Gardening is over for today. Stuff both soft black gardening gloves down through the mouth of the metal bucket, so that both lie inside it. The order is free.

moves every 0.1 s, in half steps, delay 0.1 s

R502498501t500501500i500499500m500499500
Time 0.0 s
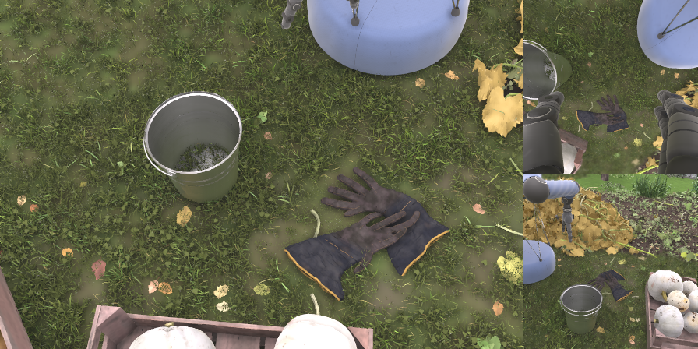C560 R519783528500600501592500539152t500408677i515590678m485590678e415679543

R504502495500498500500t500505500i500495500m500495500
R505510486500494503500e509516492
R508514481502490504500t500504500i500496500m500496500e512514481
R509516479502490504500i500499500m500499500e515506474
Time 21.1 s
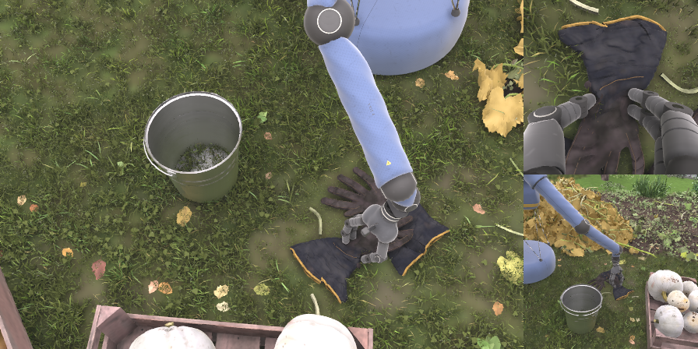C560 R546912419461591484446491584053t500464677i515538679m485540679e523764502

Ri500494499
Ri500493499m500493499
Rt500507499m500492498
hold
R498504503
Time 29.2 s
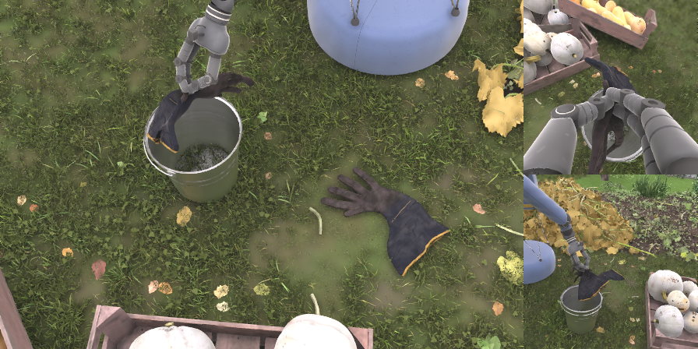C560 R436799486456574449424500565000t500494674i515501676m485512678e402654575

R468500528503508500500
R485498516500504500500
hold
hold
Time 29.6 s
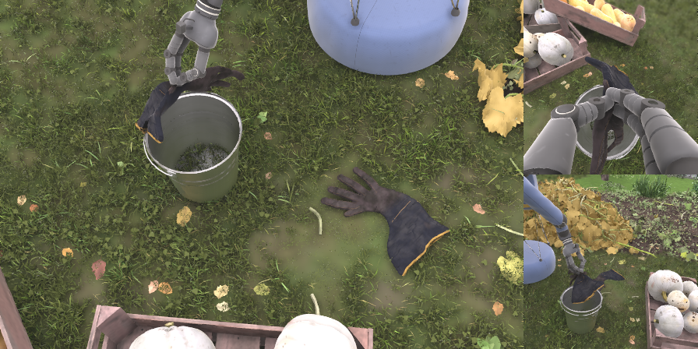C560 R430800491454574451428500569000t500494674i515501676m485512678e401651580

hold
R500498500
hold
R502496501
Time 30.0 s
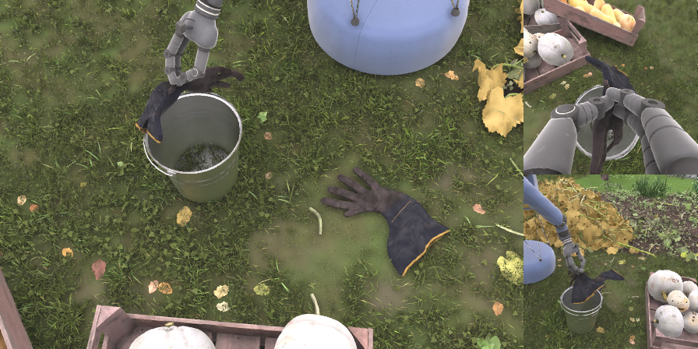C560 R429800491454574451428500569000t500494674i515501676m485512678e401651580

hold
R502498501
R501516498501500498500
R502536497505500496500
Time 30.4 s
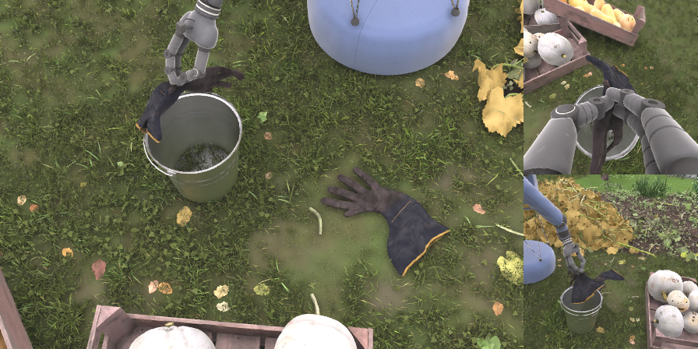C560 R430800491454574451428500569000t500494674i515501676m485512678e401651579

R502564494509498492500
R502584491511498489500
R503598490514498488500e511550443
R503604490514498488500e515554438
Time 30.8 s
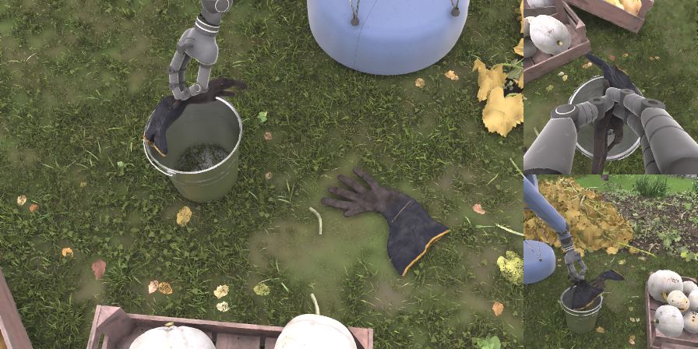C560 R430816489459580456427500568000t500494674i515501676m485512678e403656571

R502606491514498488500e518556438
R499606492513500487500
R497606490513500487500
R495608494514500488500
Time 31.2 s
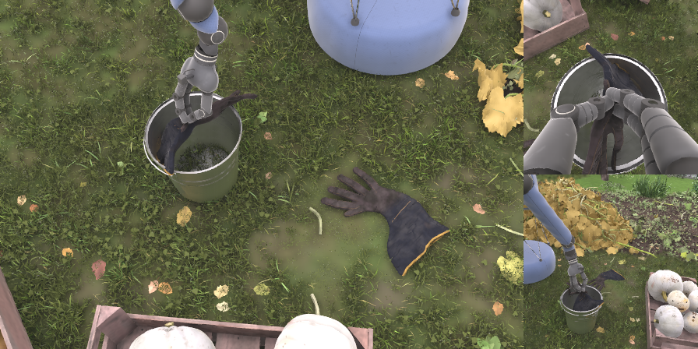C560 R430840487467587464427500568000t500494674i515501676m485512678e406668558

R493606492514500488500
R492604491513500487500
R491590488510500490500
R490578487508498493500
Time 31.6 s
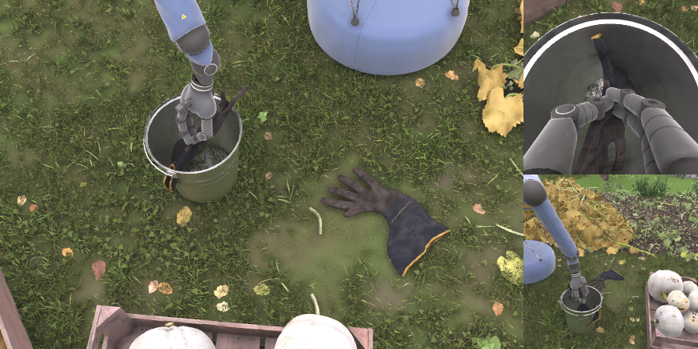C560 R429864486475593473427500568000t500494674i515501676m485512678e412681545

R487570485505498496500
R483570482502500497500e537556453
R483568482502500497500e537558458
R484562478502500497500e538560461
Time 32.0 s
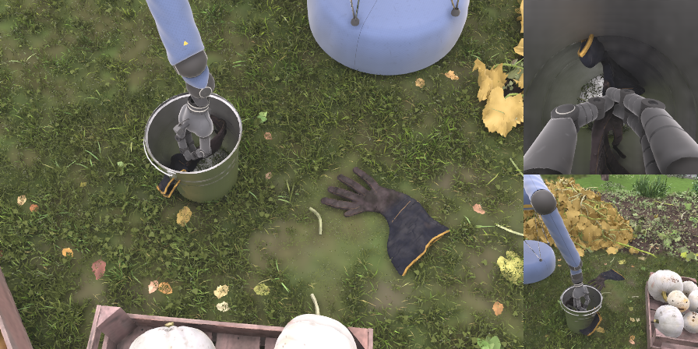C560 R426881482479595477426500568000t500494674i515501676m485512678e418693536

R484552488e532552472
R490536487500500500500
R492516497
R498502499500500500500t500513493i500490495m500485493
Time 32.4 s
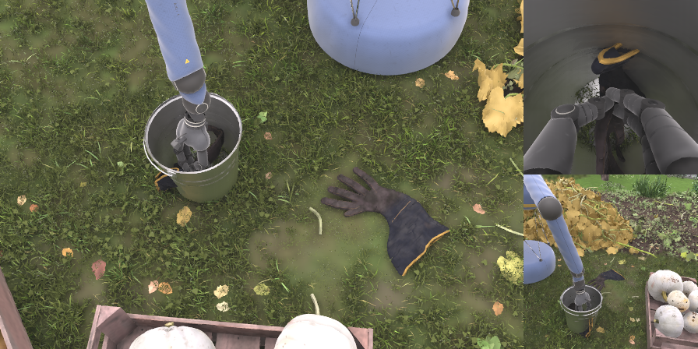C560 R423891479480596478426500568000t500494674i515501676m485512678e424702530

Rt500510495i500492496m500487494
Rt500512494i500491496m500485494
R500496500t500508497i500495498m500489496
Rt500504498i500497499m500492497
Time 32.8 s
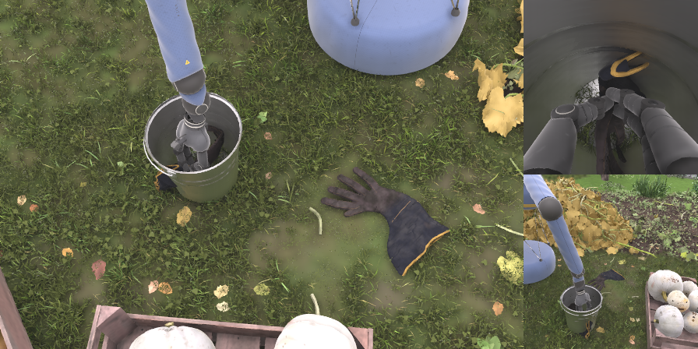C560 R423891479480596478426500568000t500494674i515501676m485512678e424703530

Rt500495501i500507501m500500499
Rt500479502i500518502m500516500
Rt500472502i500535502m500525500
Rt500473501i500529501m500526500
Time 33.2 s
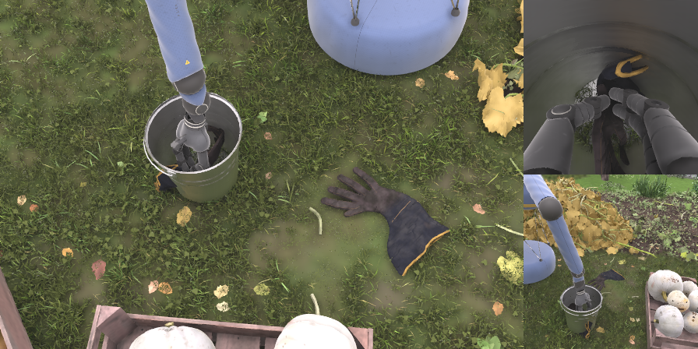C560 R423891479480596478426500568010t500482676i515511677m485518678e424703530

Rt500480500i500522500
Rt500490500i500512500
hold
hold
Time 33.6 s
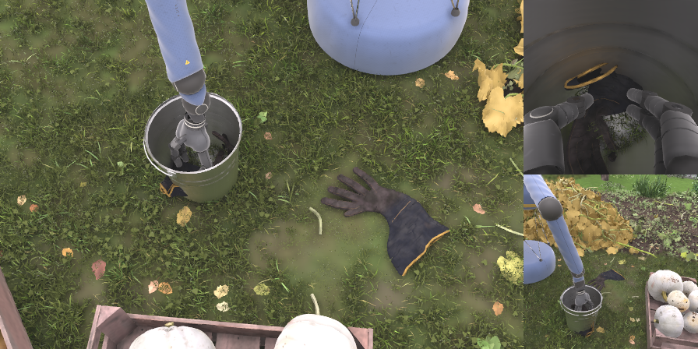C560 R423891479480596478426500568058t500458676i515538678m485540678e424703530

hold
hold
hold
hold
